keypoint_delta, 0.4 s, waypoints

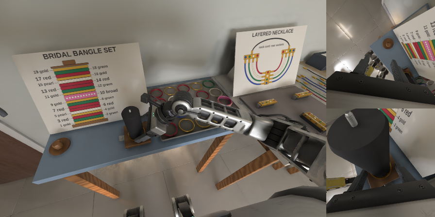R -90 415 260, -70 71 0, 0 0 100, 79. L -410 225 162, 0 100 0, 56 0 83, 60. Base. Head -11 48. Camera 452, 0 75 67, 100 0 0

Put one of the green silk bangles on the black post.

R561469521486500529518500526 L500500500 B500500500
